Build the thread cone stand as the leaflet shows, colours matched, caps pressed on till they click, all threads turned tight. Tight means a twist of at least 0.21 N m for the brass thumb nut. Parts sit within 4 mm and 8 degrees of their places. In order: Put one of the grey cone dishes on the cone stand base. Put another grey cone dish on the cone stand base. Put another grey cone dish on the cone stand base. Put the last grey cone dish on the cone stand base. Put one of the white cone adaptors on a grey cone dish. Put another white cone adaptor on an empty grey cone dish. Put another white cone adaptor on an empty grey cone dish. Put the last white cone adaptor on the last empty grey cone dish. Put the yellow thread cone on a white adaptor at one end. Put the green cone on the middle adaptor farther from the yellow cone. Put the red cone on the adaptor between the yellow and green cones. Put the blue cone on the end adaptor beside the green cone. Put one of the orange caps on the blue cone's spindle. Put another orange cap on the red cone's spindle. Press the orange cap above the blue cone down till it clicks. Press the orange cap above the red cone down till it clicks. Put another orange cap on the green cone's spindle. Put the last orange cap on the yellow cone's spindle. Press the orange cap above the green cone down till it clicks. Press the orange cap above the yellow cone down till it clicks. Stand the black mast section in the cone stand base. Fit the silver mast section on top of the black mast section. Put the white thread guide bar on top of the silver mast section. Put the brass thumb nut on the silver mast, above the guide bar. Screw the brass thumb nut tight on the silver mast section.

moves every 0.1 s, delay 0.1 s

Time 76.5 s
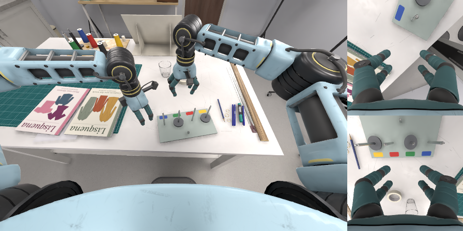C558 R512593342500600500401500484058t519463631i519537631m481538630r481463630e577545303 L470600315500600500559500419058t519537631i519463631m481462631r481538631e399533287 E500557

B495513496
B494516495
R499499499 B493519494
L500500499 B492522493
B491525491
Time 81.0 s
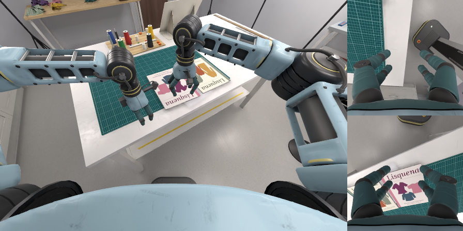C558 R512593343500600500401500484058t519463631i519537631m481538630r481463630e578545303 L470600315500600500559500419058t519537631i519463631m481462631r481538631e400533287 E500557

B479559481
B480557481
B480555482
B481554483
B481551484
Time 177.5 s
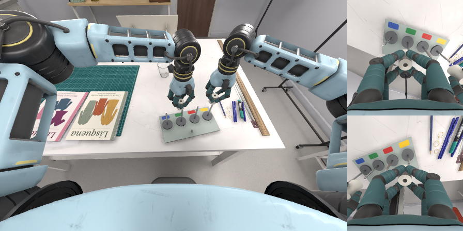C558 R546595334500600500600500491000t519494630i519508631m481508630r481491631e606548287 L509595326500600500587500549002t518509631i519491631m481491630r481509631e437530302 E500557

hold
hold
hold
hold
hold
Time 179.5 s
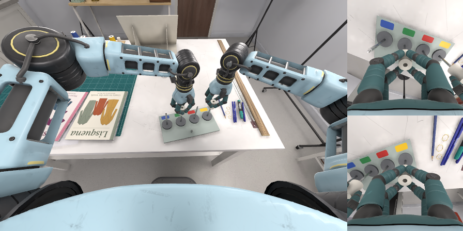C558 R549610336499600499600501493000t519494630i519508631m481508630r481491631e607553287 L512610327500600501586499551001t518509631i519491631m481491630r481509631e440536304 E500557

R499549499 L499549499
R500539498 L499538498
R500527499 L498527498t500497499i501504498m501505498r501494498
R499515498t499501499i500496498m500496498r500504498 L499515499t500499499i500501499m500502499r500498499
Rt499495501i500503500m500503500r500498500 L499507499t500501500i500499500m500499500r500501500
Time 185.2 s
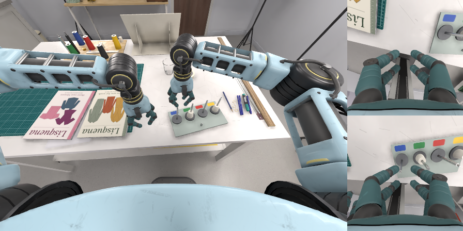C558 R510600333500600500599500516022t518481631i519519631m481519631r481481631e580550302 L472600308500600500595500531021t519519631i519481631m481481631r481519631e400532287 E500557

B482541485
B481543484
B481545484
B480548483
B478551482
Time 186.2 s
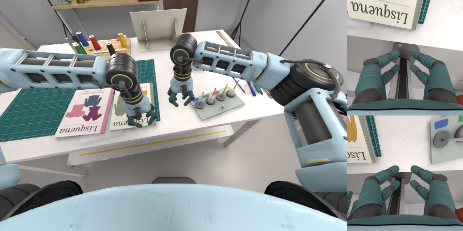C558 R510600333500600500599500516022t518481631i519519631m481519631r481481631e580550303 L472600308500600500595500531021t519519631i519481631m481481631r481519631e400532287 E500557

B473563478
B472564478
B472566477
B472567476
B471568476
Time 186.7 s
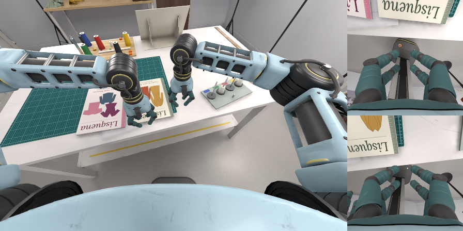C558 R510600333500600500599500516022t518481631i519519631m481519631r481481631e580550303 L472600308500600500595500531021t519519631i519481631m481481631r481519631e400532287 E500557

B471569475
B470570475
B470571475
B470572475
B470572475
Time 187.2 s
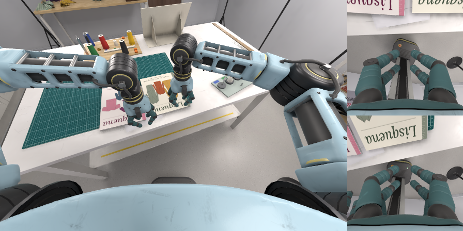C558 R510600333500600500599500516022t518481631i519519631m481519631r481481631e580550303 L472600308500600500595500531021t519519631i519481631m481481631r481519631e400532287 E500557

B470572475
B470572475
B470572474
B469572474
B469571475
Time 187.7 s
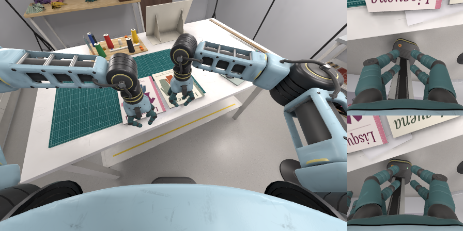C558 R510600333500600500599499516022t518481631i519519631m481519631r481481631e580550303 L472600308501600500595500531021t519519631i519481631m481481631r481519631e400532287 E500557

B470571475
B471570475
B471569475
B471568476
B471567477
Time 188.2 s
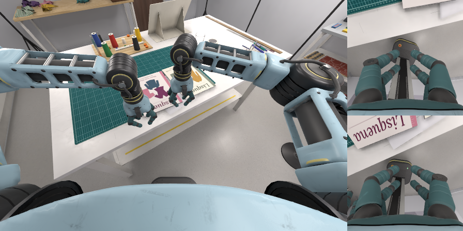C558 R510600333501600500599499516022t518481631i519519631m481519631r481481631e580550303 L472600308501600500595499531021t519519631i519481631m481481631r481519631e400532287 E500557

B472566477
B473565477
B474563477
B474561478
B474559479
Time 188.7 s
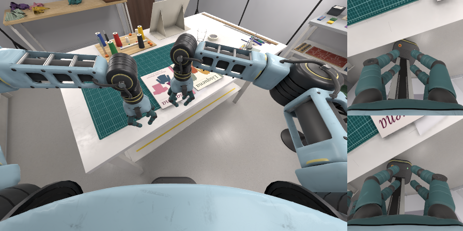C558 R510600333501600500599499516022t518481631i519519631m481519631r481481631e580550303 L472600309501600500595499531021t519519631i519481631m481481631r481519631e400533287 E500557

B475558480
B476555481
B477553482
B478551482
B480549482
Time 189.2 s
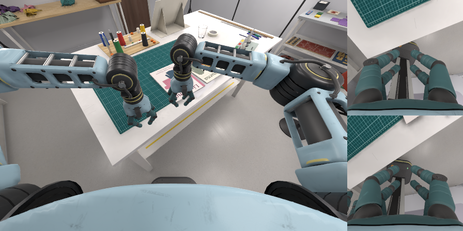C558 R510600333501600500599499516022t518481631i519519631m481519631r481481631e580550303 L473600308501600500595499531021t519519631i519481631m481481631r481519631e400533287 E500557

B481546483
B481543485
B482540486
B484537487
B485535488
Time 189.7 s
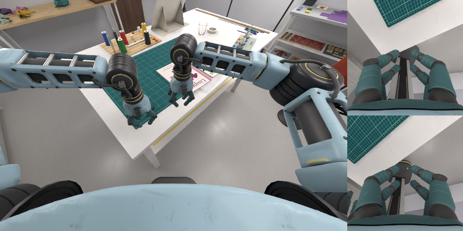C558 R510600333501600500599499516022t518481631i519519631m481519631r481481631e580550303 L473600308501600500595499531021t519519631i519481631m481481631r481519631e400532287 E500557

B486532489
B487529489
B489526491
B490523492
B492519493
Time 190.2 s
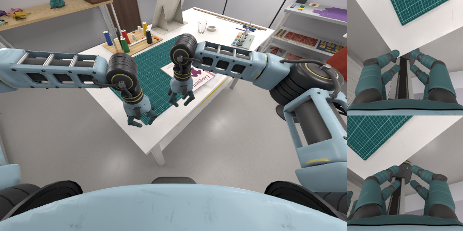C558 R510600333501600500599499516022t518481631i519519631m481519631r481481631e580550303 L473600308501600500595499531021t519519631i519481631m481481631r481519631e400532287 E500557

B493516494
B494513496
B495510497
B497506498
hold
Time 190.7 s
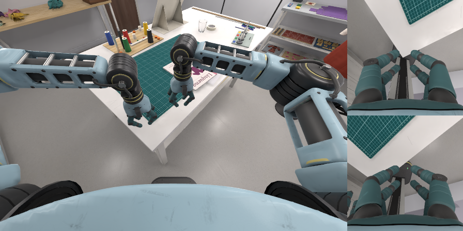C558 R510600333501600500599499516022t518481631i519519631m481519631r481481631e580550303 L473600308501600500595499531021t519519631i519481631m481481631r481519631e400532287 E500557

B500502499
B501503498
B501506497
B501509497
B502513496
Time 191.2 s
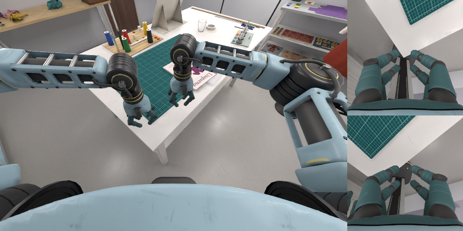C558 R510600333500600500599500516022t518481631i519519631m481519631r481481631e579550303 L472600308500600500595500531021t519519631i519481631m481481631r481519631e399532287 E500557

B502516495
B503519493
B503522492
B504525491
B504527491
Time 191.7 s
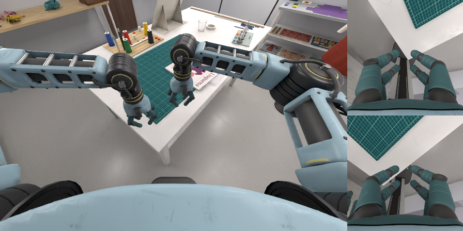C558 R510600333500600500599500516022t518481631i519519631m481519631r481481631e580550303 L472600308500600500595500531021t519519631i519481631m481481631r481519631e400532287 E500557

B504530490
B505533489
B506536487
B506538486
B506541486
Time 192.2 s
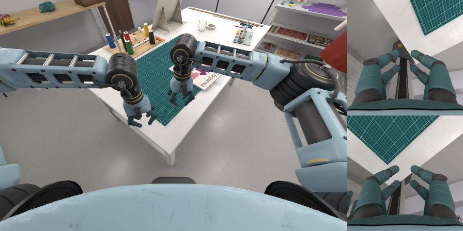C558 R510600333500600500599500516022t518481631i519519631m481519631r481481631e580550303 L472600308500600500595500531021t519519631i519481631m481481631r481519631e400532287 E500557

B506543485
B507546484
B508548483
B508550482
B508552482
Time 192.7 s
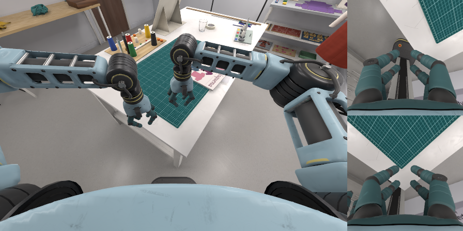C558 R510600333500600500599500516022t518481631i519519631m481519631r481481631e577550303 L472600308500600500595500531021t519519631i519481631m481481631r481519631e397532288 E500557

B508555481
B509557480
B509559479
B510560479
B510562478
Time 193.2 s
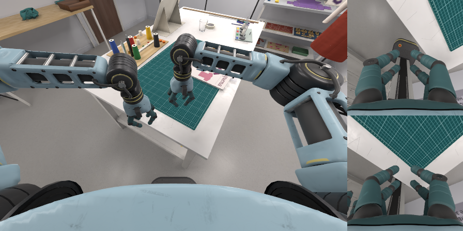C558 R510600333500600500599500516022t518481631i519519631m481519631r481481631e580550303 L472600308500600500595500531021t519519631i519481631m481481631r481519631e400532287 E500557

B510563478
B510565477
B511566477
B511568476
B511569476
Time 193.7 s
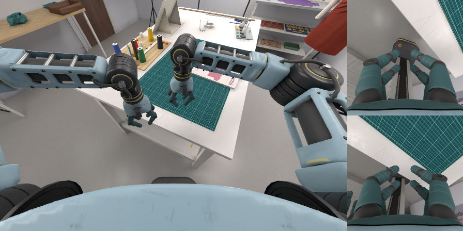C558 R510600333500600500599500516022t518481631i519519631m481519631r481481631e580550303 L472600308500600500595500531021t519519631i519481631m481481631r481519631e400532287 E500557

B511570476
B512570476
B512571475
B512571474
B512572474
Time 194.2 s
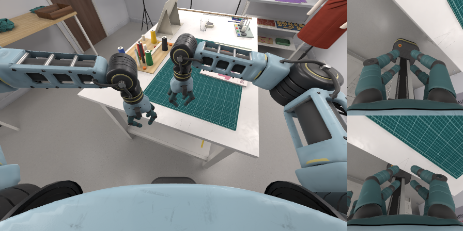C558 R510600333500600500599499516022t518481631i519519631m481519631r481481631e580550303 L472600308501600500595499531021t519519631i519481631m481481631r481519631e400533287 E500557

B512572475
B512573475
B512573475
B512573474
B511572474
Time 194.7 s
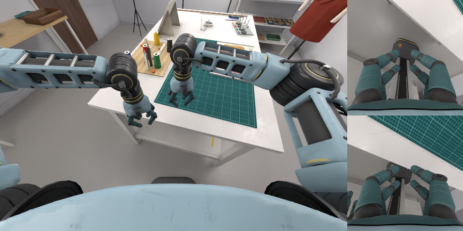C558 R510600333500600500599499516022t518481631i519519631m481519631r481481631e580550303 L472600308501600500595500531021t519519631i519481631m481481631r481519631e400533287 E500557

B511572475
B512572475
B512571475
B512570475
B511569476
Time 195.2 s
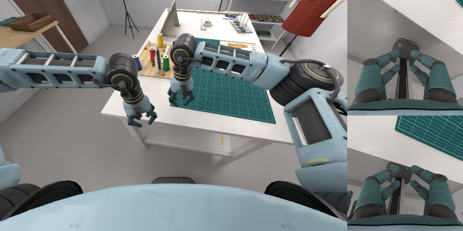C558 R510600333501600500599499516022t518481631i519519631m481519631r481481631e580550303 L472600308501600500595499531021t519519631i519481631m481481631r481519631e400532287 E500557

B511569476
B511568476
B511566477
B510565477
B510564478
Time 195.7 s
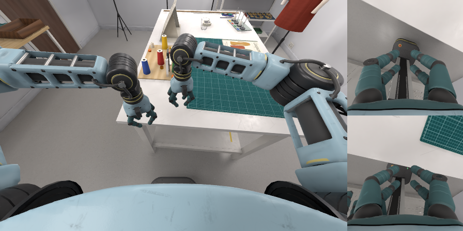C558 R510600333501600500599499516022t518481631i519519631m481519631r481481631e580550303 L473600308501600500595499531021t519519631i519481631m481481631r481519631e400532287 E500557

B510562478
B510560479
B509558479
B509557480
B509555481
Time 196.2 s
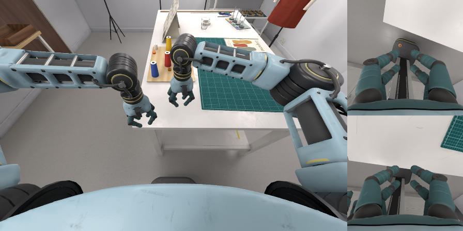C558 R510600333501600500599499516022t518481631i519519631m481519631r481481631e580550303 L473600308501600500595499531021t519519631i519481631m481481631r481519631e400532287 E500557

B508553482
B508550482
B507548483
B507546484
B507544485
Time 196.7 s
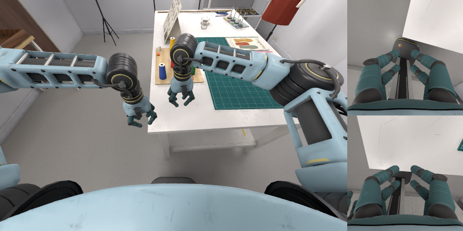C558 R510600333501600500599499516022t518481631i519519631m481519631r481481631e580550303 L473600308501600500595499531021t519519631i519481631m481481631r481519631e400532287 E500557

B507541485
B506538486
B505536488
B505533489
B504530489
